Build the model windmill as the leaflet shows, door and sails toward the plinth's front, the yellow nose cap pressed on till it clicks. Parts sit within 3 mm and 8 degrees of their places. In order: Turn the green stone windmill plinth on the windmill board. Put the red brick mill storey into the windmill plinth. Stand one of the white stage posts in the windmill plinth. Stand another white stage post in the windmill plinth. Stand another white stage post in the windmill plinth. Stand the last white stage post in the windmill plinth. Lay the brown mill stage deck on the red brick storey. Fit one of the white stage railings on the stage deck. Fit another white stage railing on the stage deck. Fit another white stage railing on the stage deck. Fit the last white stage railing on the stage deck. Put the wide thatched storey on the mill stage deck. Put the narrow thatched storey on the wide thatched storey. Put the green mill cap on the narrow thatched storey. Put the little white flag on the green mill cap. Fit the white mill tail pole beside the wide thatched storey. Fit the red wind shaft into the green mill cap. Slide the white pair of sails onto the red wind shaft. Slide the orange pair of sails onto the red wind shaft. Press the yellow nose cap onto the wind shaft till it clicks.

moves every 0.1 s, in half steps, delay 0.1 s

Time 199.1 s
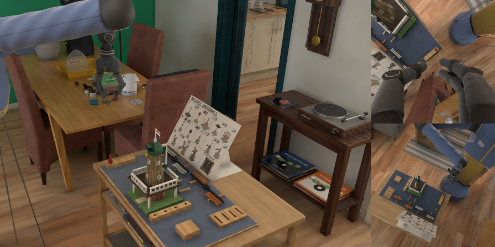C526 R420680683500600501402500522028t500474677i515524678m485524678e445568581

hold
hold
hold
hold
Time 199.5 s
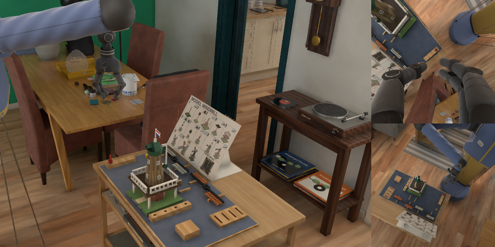C526 R420680683500600501402500522028t500474677i515524678m485524678e445568582

hold
Rt500501500i500499500m500499500
R497508501502500501500t500503499i500498499m500498499e499502495
R496520502503498502500t500512496i500491497m500491497e499504490
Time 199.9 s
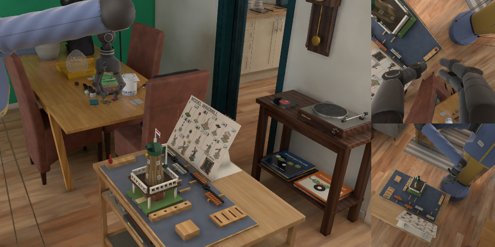C526 R420680683500600501402500522028t500474677i515524678m485524678e445568581

R496538502506496506500t500503499i500498499m500498499e503526479
R496558502509494508500t500510497i500492498m500492498
R500584500514492508500t500497502i500501502m500501502
R500602500517492510500t500503499i500498500m500498500
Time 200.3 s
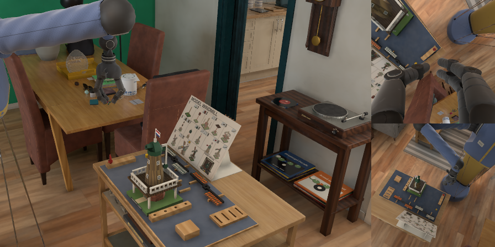C526 R420689683496600505402495519016t500481675i515519676m485519676e446573578

R498612499518490513500t500495502i500503502m500503502e504602444
R497616501518490513500e500602446
R498620503521490512500t500496502e495606443
R496620502522490511500
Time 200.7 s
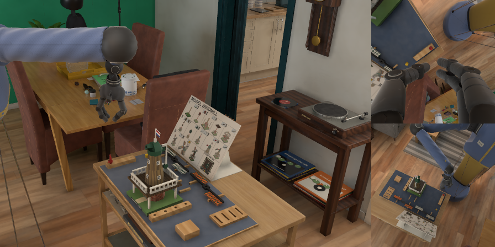C526 R420709683487598514402486512015t500481675i515519677m485519677e447593569

R497620501522490511500
R497618501522492511500e482598452
R495614504522492511500e482588464
R494602506518494509500
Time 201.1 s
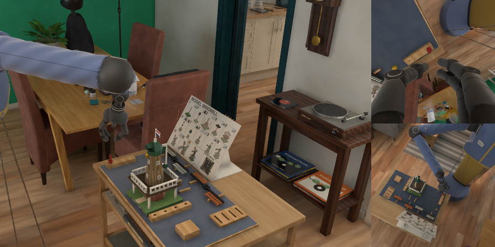C526 R420738684476593528403475501019t500478677i515520678m485520678e445615561

R491576511
R488546512504500500500
R491520511
hold
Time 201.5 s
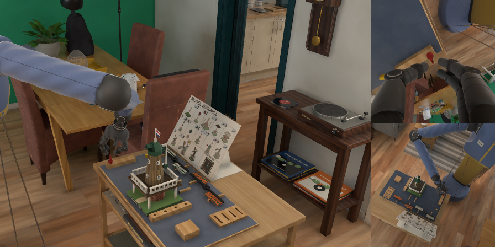C526 R419756686471589534405471496019t500478677i515520678m485520678e443628560

R497496501501500498500
hold
R499500502
R499510506501500498500
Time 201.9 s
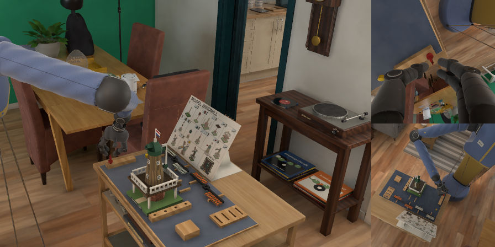C526 R418756686471589535404471496019t500478677i515520678m485520678e443628560

R497520512500500496500
R493528515
R492528514
R492522509
